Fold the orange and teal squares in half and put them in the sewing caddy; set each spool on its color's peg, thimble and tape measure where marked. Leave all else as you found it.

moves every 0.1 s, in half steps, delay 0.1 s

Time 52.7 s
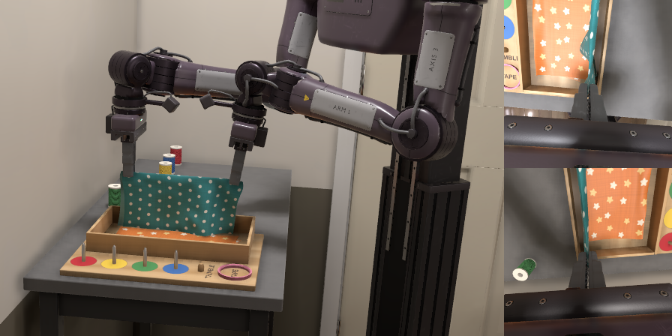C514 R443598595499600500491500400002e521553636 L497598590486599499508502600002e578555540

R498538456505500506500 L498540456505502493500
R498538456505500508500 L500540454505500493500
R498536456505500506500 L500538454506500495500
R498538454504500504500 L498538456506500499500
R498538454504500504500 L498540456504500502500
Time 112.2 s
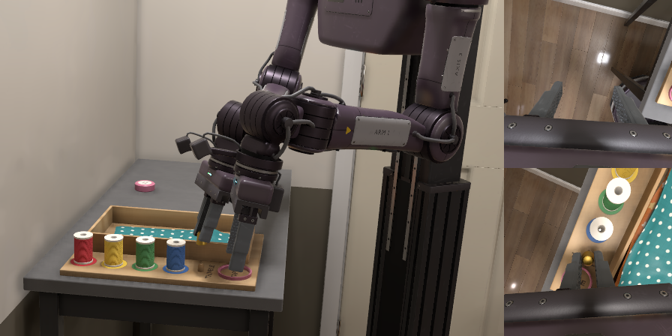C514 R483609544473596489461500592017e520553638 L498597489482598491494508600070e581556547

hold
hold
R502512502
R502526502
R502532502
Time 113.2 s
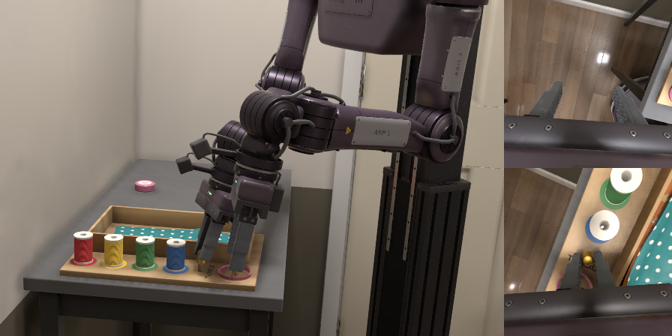C514 R484619544473596489461500592017e522554637 L498597489482598491494508600070e581556547

R502516502
R502516502
hold
hold
R500498502
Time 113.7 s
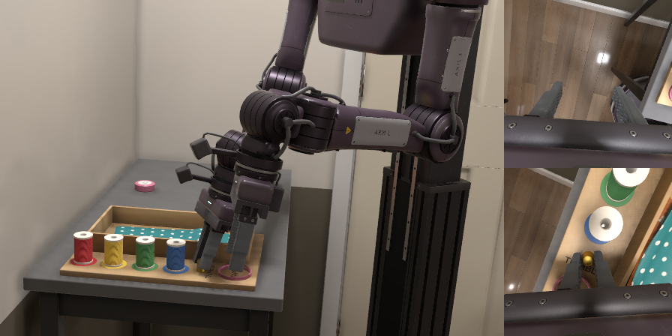C514 R484623545473596489461500592017e522554636 L498597489482598491494508600070e581556547

hold
R500500502500500500512
hold
hold
hold
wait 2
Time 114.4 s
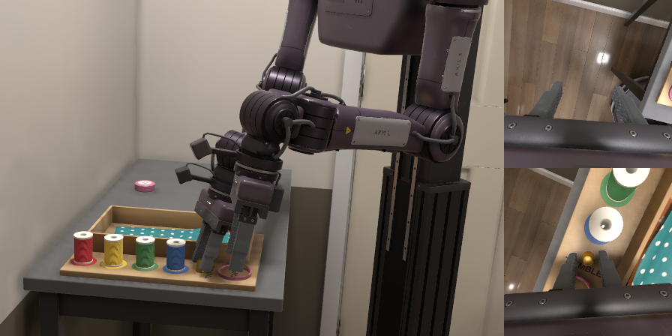C514 R483623545473596489461500592029e522554636 L498597489482598491494508600070e581556547

R500494502
R500474504
R499452510
R491434533500506500500
R482430564500512498539
R472450593500516496500
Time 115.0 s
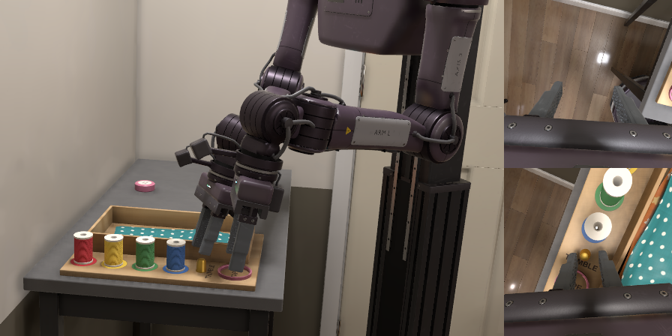C514 R483614547473596489462500593029e520554640 L498597489482598491494508600070e581556547

R466478616502518496500
R463494624502520496500
R463500626502522498500
R465502624502522498500
R463502622502522496500
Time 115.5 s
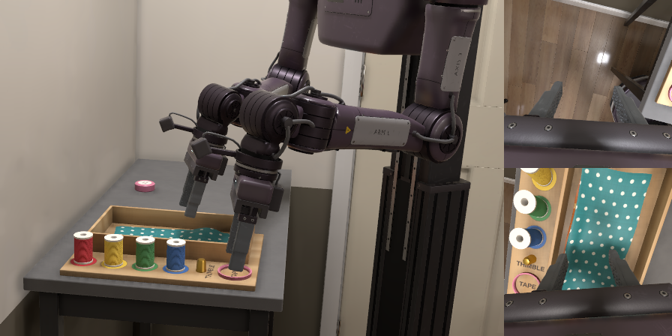C514 R473607577475597494479501598064e527554661 L498597490482598491494508600070e581556547

R463500624502522496500
R465500622502522496500
R463500620502522498500
R463502622502522498500
R463502622502522496500
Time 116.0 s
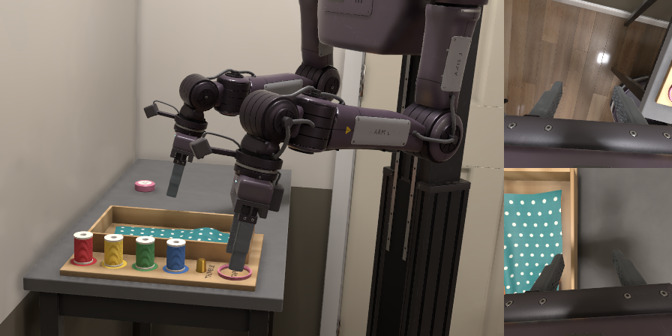C514 R463607611478598499500501600068e546553667 L498597490482598491494508600070e581556547

R465500622500522496500
R465500622500520496500
R465502620500520496500
R465502618500522496500
R465500618500522496500
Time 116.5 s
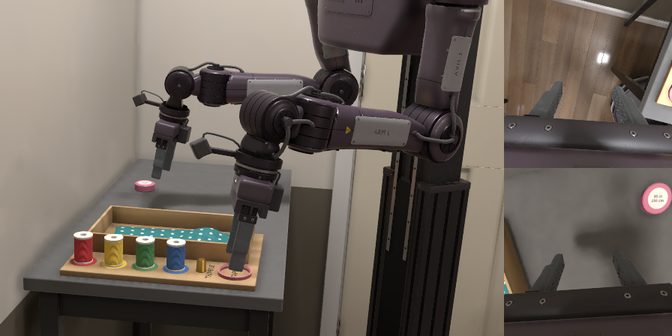C514 R453607644482598503520500598068e553554653 L498597490482598491494508600070e581556546

R466500612500520498500
R469500599500518498500
R477498574500514498500
R486498547500508500500
R494498523502504500500
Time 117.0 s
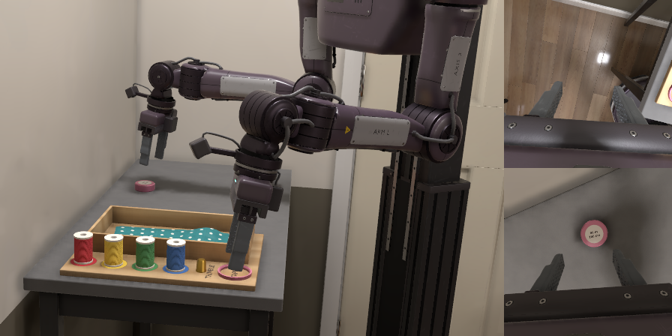C514 R444608673486599505536501593068e540556647 L497597490482598491494508599070e581556546

hold
R502498500500500500500
hold
hold
hold
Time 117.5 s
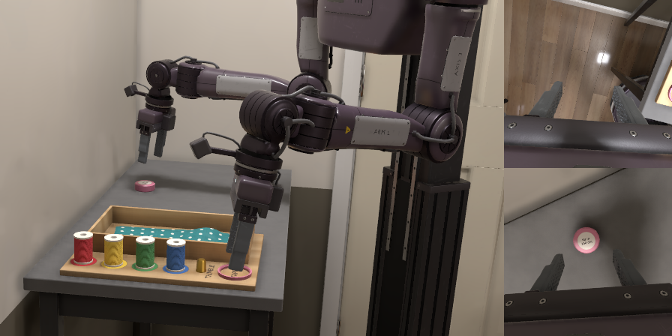C514 R443608676486599505538500593068e538556648 L498597490482598491494508599070e581556547

hold
R502498498
R502498496
hold
R502498500
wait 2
R496520502
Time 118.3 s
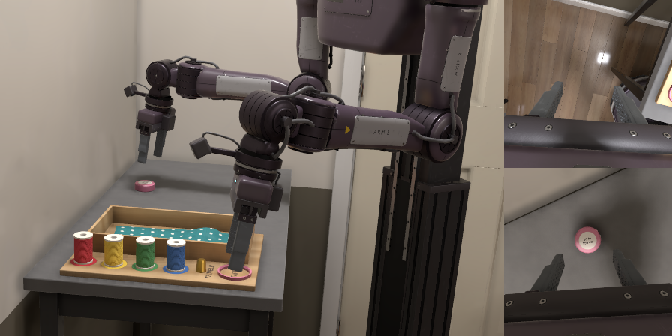C514 R443608675486599505538500593068e538556648 L498597490482598491494508599070e581556546

R490544505
R488558505
R488564505
R494556503
R500540500
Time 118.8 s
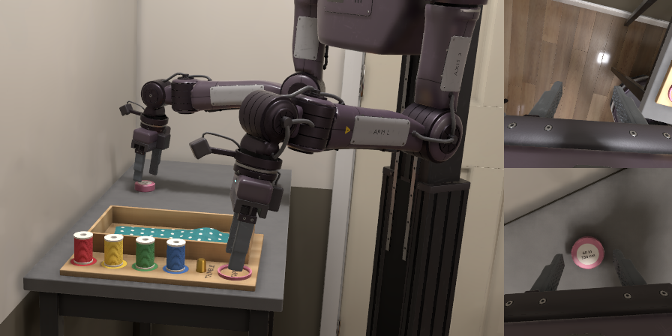C514 R440622676487599505538500593068e534556648 L497597490482598491494508599070e581556546

R502520500
R502504500
hold
R502498500500500500472
hold
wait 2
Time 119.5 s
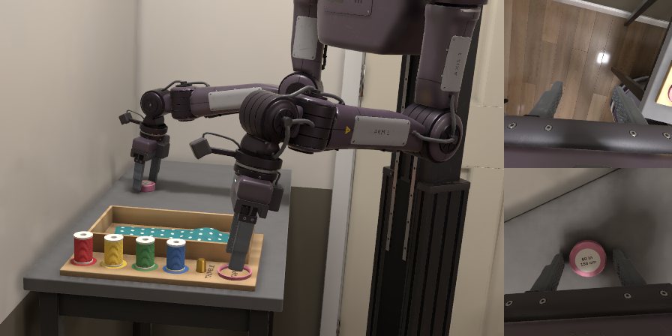C514 R440626676486599505538500593068e533556648 L498597490482598491494508599070e581556547

hold
hold
hold
hold
R504474498
R505448491500498500500
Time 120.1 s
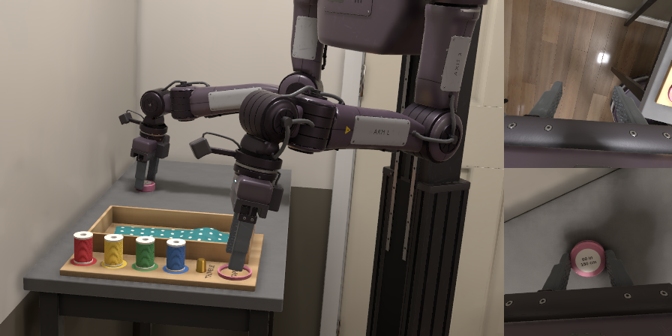C514 R440626676486599505538500593048e533556648 L498597490482598491494508599070e581556546

R517430466500490500500
R530426435500482500500
R544448406500474500500
R552478387500468500500
R555494378500464500500
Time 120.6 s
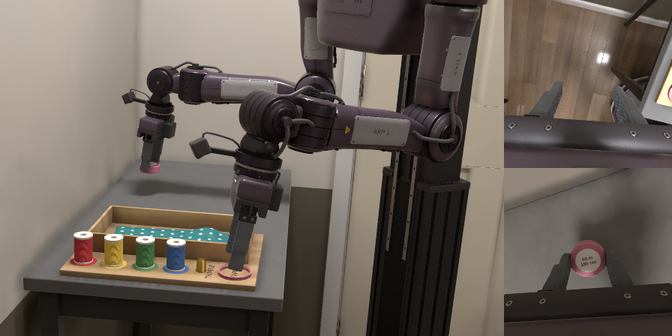C514 R446610663486599504526500597048e543555648 L498597490482598491494508599070e581556546

R555498376500464500500
R555500376498464500500
R555502378498464500500
R553502377498464500500
R553500377500464500500
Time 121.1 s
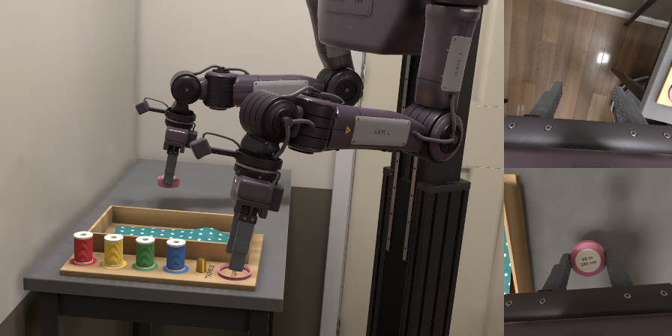C514 R461609630485599499493500600048e556553656 L498597490482598491494508599070e581556546

R555500376500464500500
R555500376498464498500
R553500379498464498500
R555500376500464500500
R555500378500464500500
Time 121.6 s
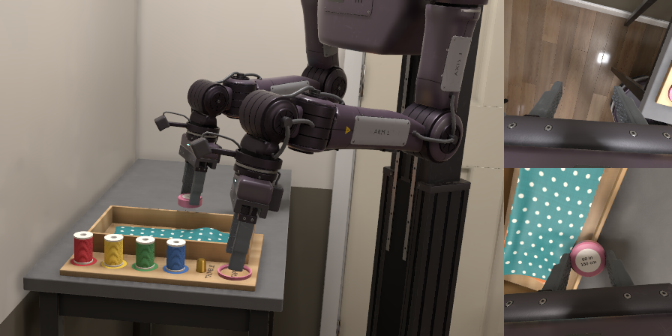C514 R476609596487599494460500592048e546553664 L498597490482598491494508599070e581556546

R553500379498466500500
R555500378498466500500
R555498378500464500500
R552498385500466500500
R547498397498470500500
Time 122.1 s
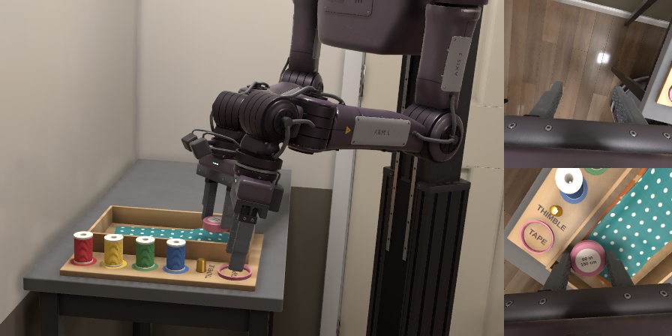C514 R491610562489599490432500574048e532556650 L498597489482598491494508599070e581556546

R535498422498476500500
R523498450498484500500
R512498477
hold
R500498504500500500500
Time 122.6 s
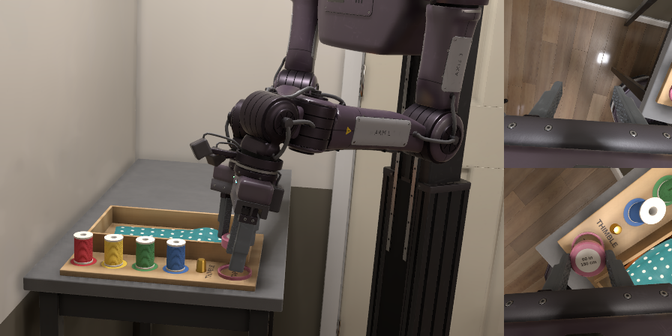C514 R499609543491599488420500560048e529555637 L498597489482598491494508600070e581556547

hold
R500502502
R500516502
R500528502
R500536504
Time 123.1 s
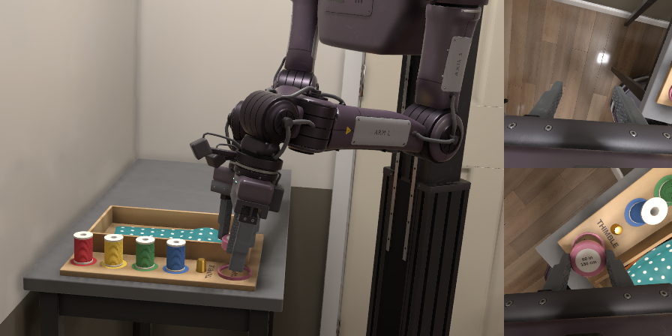C514 R499611543491599488420500559048e529555637 L498597489482598491494508600070e581556547

R500540504
R502534502
R502526502
R500520502
R500516502
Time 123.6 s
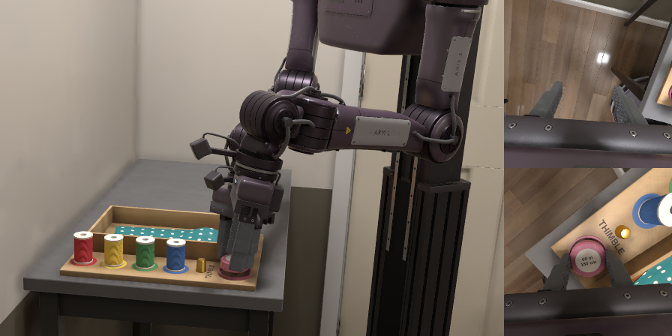C514 R499621543491599488420500560048e529555636 L498597489482598491494508600070e581556547

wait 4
R500500504
hold
hold
R500500504
hold
hold
R502500504500500500512
hold
hold
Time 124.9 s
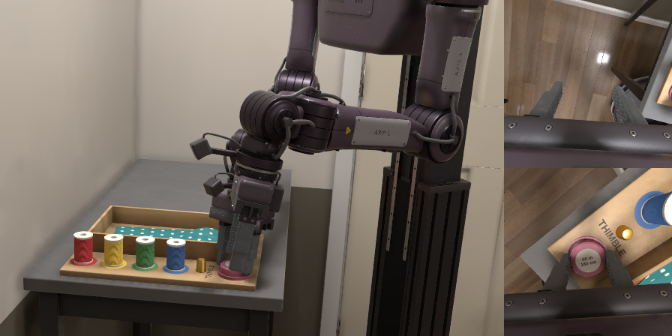C514 R499623543491599488420500560048e529555636 L498597489482598491494508600070e581556547

hold
R500500502
hold
R500484500
R500462502
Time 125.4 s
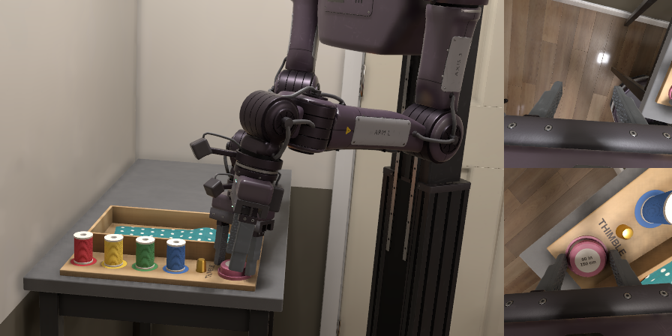C514 R499623543491599488420500560060e529555636 L498597489482598491494508600070e581556547

R499436512
R497414528498500500500
R491416559496502502530
R485444596496502504500
R481466620494502505500
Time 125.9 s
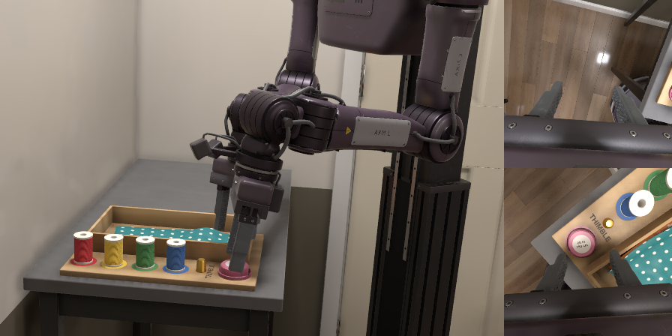C514 R498606550490599486420500560060e531555644 L498597489482598491494508600070e581556547

R478472631494504505500
R479474624494504505500
R480476614496502504500
R485482596496502504500
R488488569
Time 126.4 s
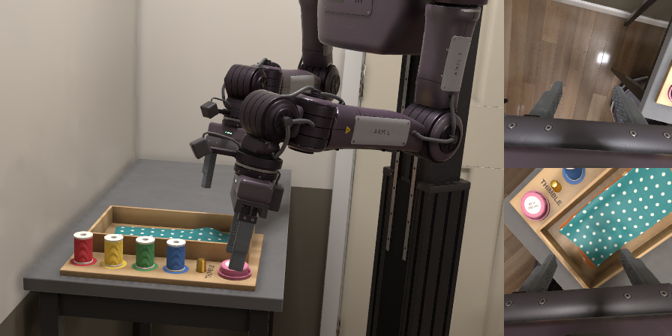C514 R492597582486597481421501562090e547552669 L498597490482598491494508600070e581556547

R494492541500502502500
R497496516
hold
hold
hold
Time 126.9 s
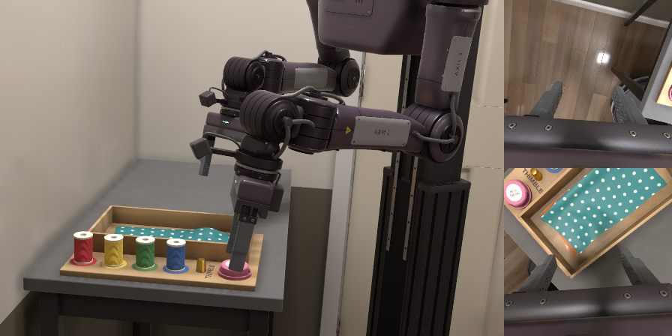C514 R490595592484597481422500563090e556549672 L498597489482598491494508600070e581556546

hold
hold
hold
hold
hold
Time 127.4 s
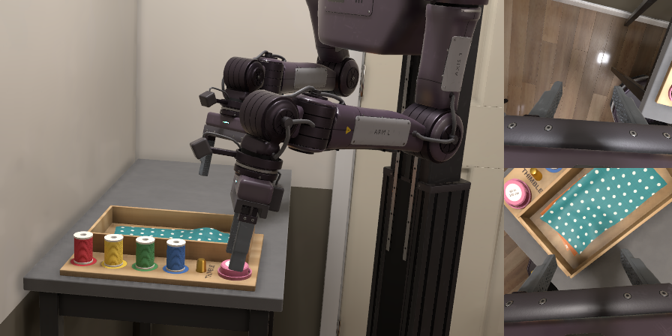C514 R490596592484597481422500563090e556549673 L498597489482598491494508600070e581556546

hold
hold
hold
hold
hold
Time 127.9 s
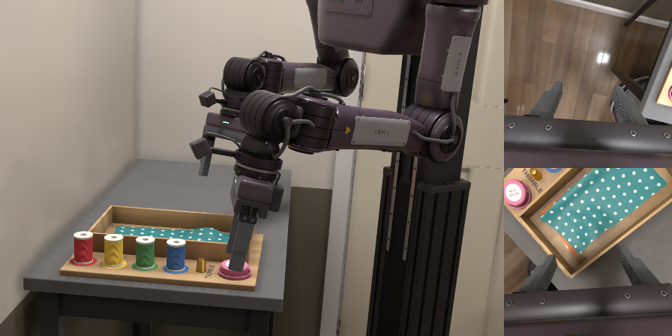C514 R490596592484597481422500563090e556549673 L498597489482598491494508600070e581556546

done
